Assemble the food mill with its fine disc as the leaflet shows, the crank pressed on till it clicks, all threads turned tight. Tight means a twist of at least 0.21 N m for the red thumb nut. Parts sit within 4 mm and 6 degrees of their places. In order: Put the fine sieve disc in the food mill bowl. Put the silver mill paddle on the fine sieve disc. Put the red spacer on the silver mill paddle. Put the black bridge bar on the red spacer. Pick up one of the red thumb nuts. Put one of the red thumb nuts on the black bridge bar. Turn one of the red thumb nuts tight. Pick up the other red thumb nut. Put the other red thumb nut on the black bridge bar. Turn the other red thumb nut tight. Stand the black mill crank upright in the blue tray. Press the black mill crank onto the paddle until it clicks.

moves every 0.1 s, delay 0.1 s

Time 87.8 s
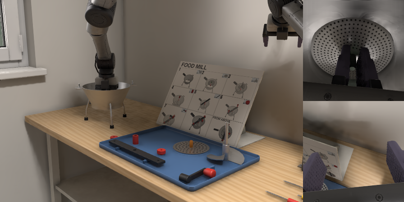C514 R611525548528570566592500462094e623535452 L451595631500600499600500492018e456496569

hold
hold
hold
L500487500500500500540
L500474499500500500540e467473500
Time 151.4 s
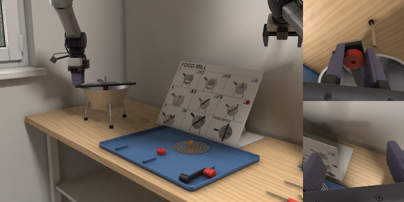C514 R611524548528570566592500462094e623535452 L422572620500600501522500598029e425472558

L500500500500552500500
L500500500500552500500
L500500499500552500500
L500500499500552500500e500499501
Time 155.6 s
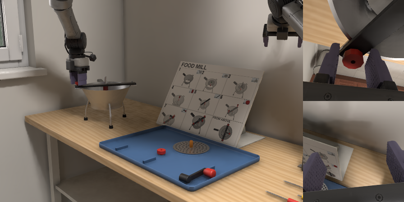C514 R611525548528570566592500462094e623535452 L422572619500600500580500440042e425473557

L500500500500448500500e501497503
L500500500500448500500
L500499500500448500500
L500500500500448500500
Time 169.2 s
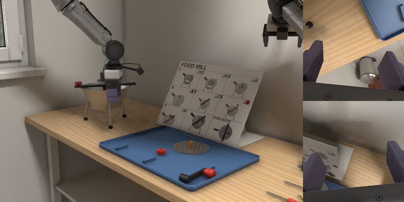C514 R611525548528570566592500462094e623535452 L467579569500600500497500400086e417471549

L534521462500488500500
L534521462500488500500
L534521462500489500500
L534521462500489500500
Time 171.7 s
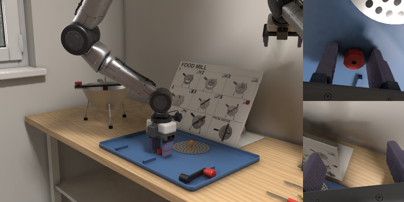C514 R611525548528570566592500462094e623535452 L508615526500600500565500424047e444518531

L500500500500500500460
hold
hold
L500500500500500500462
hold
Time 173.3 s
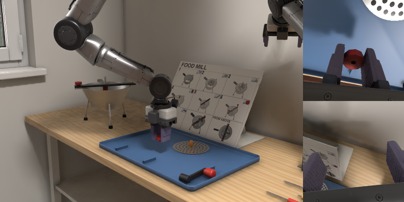C514 R611525548528570566592500462094e623535452 L508602528500600500578500438029e439514531

L487480547500468500500
L487481549500468500500
L487481549500468500500
L487481549500468500500
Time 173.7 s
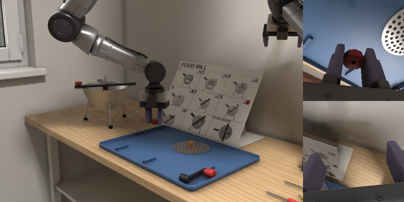C514 R611525548528570566592500462094e623535452 L502593548500600500598500480029e433507535

L487482549500468500500
L486482548500469500500
L487481548500469500500
L487481549500468500500
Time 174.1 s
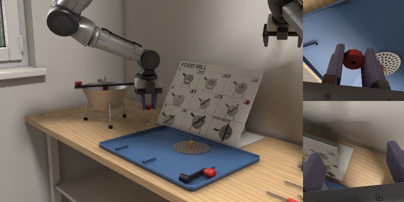C514 R611524548528570566592500462094e623535452 L496585569500600500596500526029e430502539

L487481549500468500500e501493512
L487481548500469501500e503494513
L487481549501469501500e505496513
L488481548501469500500
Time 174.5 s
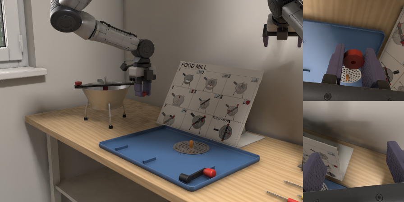C514 R611525548528570566592500462094e623535452 L491577589500600500574500567029e431499543

L487482548500469500500
L486483549500468500500
L487484549500468500500
L487486549500469500500
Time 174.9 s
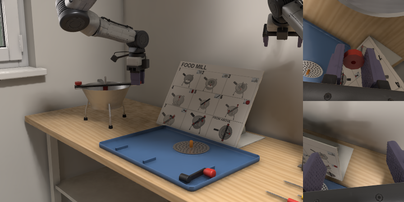C514 R611524548528570566592500462094e623535452 L485569610500600500535500594029e435499549

L487489549501470501500
L487491547501471501500
L490493538501476500500
L492495528501483500500
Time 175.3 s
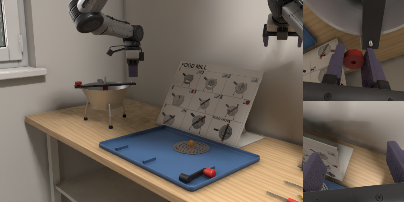C514 R611524548528570566592500462094e623535452 L480565630501600500492500600029e444500557

L496498514500491501500
L499500505
hold
hold
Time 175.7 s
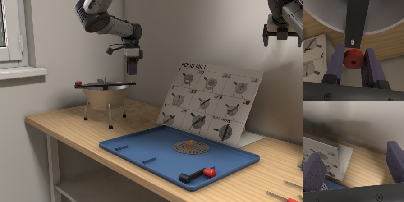C514 R611525548528570566592500462094e623535452 L478564636500600500480500598029e449500562

hold
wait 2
L500507500
L500515499
L500516498
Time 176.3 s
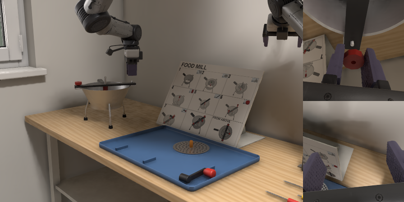C514 R611525548528570566592500462094e623535452 L478566636500600500480500598029e450500562

L500512499
L499509500
L500509500
L500506500
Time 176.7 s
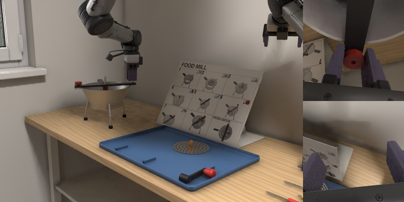C514 R611524548528570566592500462094e623535452 L478571635500600500480500598029e452502561

hold
hold
L500501500500522500500
L500501500500544500500e496492505
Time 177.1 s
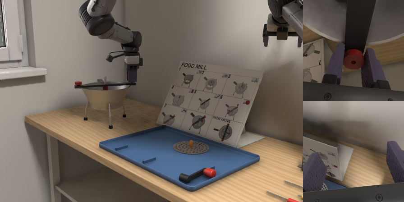C514 R611525548528570566592500462094e623535452 L478572635500600500483500599029e453503561

L500501500500553500500
L500501500500554500500
L500501500500555500500
L500501501500555500500
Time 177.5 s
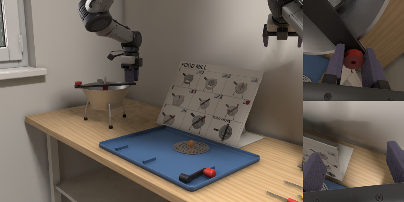C514 R611525548528570566592500462094e623535452 L478572635500600500556500583029e451500563

L500502501500555500500
L500502500500555500500
L500502500500555500500
L500502500500555500500e498492505
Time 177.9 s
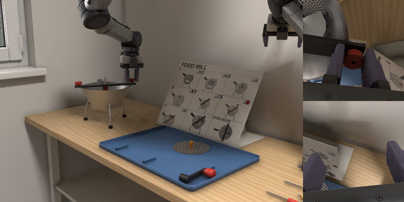C514 R611525548528570566592500462094e623535452 L478572635500600500598500517029e450497564

L500502500500554500500
L500502500500555500500
L500502500500555500500
L500502500500554500500
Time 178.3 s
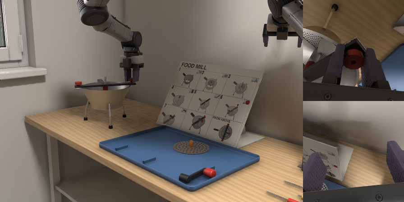C514 R611525548528570566592500462094e623535452 L478572635500600500581500442029e449494566

L500502500500554500500
L500502500500555500500
L500502500500555500500
L500502500500555500500
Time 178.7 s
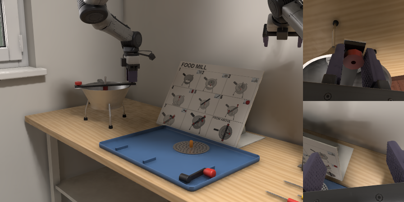C514 R611525548528570566592500462094e623535452 L478572635500600500516500401029e448493567

L500502500500555500500
L500502500500555500500e500494504
L500502500500554500500
L500502500500554500500
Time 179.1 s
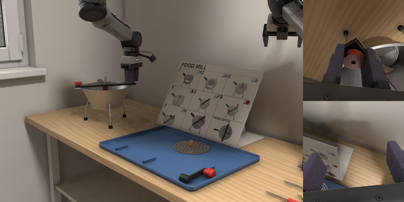C514 R611524548528570566592500462094e623535452 L478572635500600500440500420029e448491568

L500502500500555500500
L500502500500553500500
L500502500500544500500
L500502500500532500513
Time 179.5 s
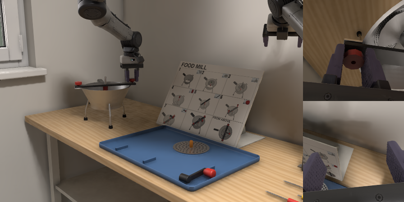C514 R611525548528570566592500462094e623535452 L478572635500600500401500483029e448489569

L500502500500518500500
hold
hold
hold
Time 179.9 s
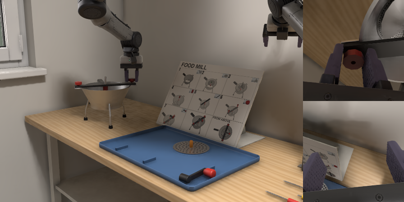C514 R611525548528570566592500462094e623535452 L478572635500600500400500505037e448489569

hold
hold
hold
L500499500500478500500
L500499500500457500500
